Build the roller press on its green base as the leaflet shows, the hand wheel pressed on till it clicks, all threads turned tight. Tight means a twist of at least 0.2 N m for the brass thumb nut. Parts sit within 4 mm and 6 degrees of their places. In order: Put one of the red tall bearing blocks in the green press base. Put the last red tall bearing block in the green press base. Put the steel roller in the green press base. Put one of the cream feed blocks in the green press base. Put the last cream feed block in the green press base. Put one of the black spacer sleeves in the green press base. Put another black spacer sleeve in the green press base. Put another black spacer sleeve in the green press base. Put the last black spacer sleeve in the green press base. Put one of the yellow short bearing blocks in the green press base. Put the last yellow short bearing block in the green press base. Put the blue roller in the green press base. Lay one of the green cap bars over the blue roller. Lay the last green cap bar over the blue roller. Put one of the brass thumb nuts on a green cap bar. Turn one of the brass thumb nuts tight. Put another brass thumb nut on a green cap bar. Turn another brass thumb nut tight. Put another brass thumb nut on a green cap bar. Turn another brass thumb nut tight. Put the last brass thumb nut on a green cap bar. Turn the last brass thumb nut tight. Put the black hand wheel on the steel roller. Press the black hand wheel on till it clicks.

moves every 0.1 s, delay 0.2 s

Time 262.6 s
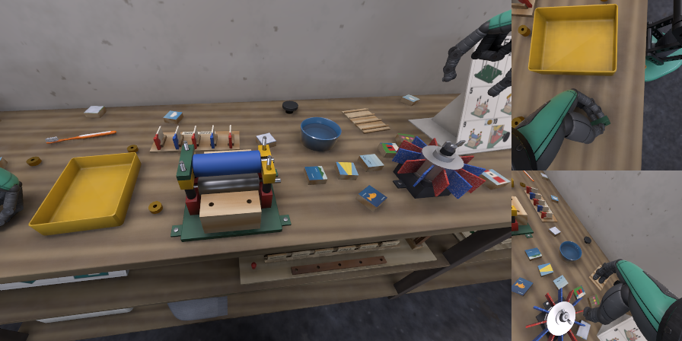C546 R601532348500600500447500585057t515511625i524582626m506583626r490540566l479540559e626522254 L373587305470577443439439450006t515463624i524442626m506442625r490457556l478459551e378521242 E493536

L500499500t501494498i499503499m500503499
L500498500t500501500i500499500m500499500
L500498500t500501500i500499500m500499500
L501497501t500501500i500498500m500498500
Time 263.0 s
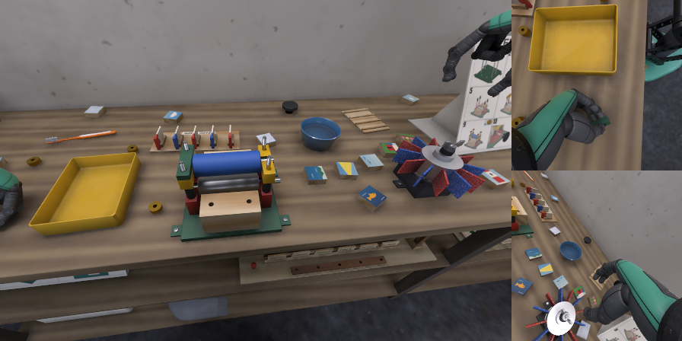C546 R601533348500600500447500585057t515511625i524582626m506583626r490540566l479540559e626522255 L373587305470577444438439450008t515464624i524442626m506441625r490457556l478459551e378521242 E493536

L502497501t500502500i500498500m500498500
L502497501t500506500i500494500m500494500r500501501l500501501
L501497500t500511500i500489500m500489500r500501502l501502503
L501497501t500512500i500488500m500489500r500501505l501502505
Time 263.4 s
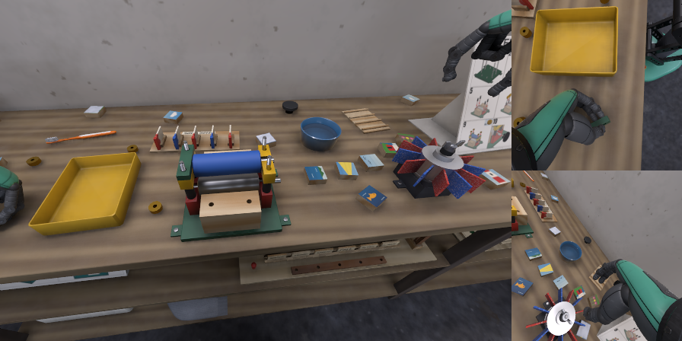C546 R601532347500600500447500585057t515511625i524582626m506583626r490540566l479540559e626522254 L374586305470577443439439450013t515467624i524439626m506438625r490457556l478459551e378520242 E493536

L501497501m500493500r500501504
Lr500501507
L502499501l500499503
L504497503r500501504l500500503
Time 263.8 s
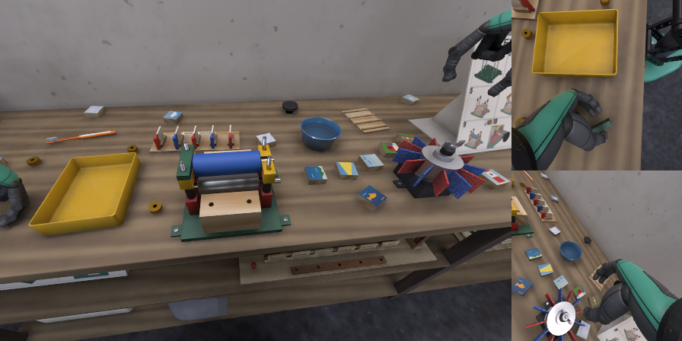C546 R601532348500600500447500585057t515511625i524582626m506583626r490540566l479540559e626522254 L374585306470577443439439450037t515479624i524427626m506427625r490459561l479461556e378520242 E493536

L505492504l500500502
L502483504503501498500r500500501l500500502
L496477504507502496500l500500501
L489481505513503492500
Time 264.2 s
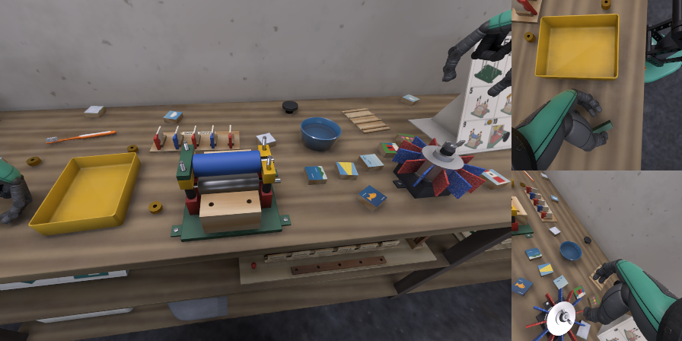C546 R601532347500600500447500585057t515511625i524582626m506583626r490540566l479540559e626522254 L375584306470577443439439450038t515480624i524426626m506427625r490460565l479461558e378520243 E493536

L484488506518503488500
L481494507521504486500
L481496508522504486500
L481496508522504487500
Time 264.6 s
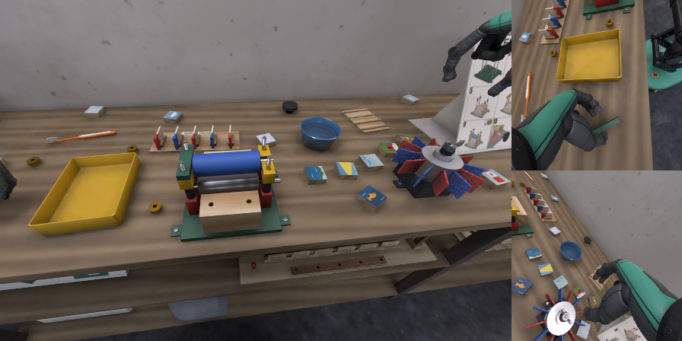C546 R601532348500600500447500585057t515511625i524582626m506583626r490540566l479540559e626522255 L371577310479590462429459442038t515480624i524426626m506427625r490460566l478461559e376521237 E493536

L482496507521504487500
L486498506517503489500
L490499504512503492500
L494499502506502496500
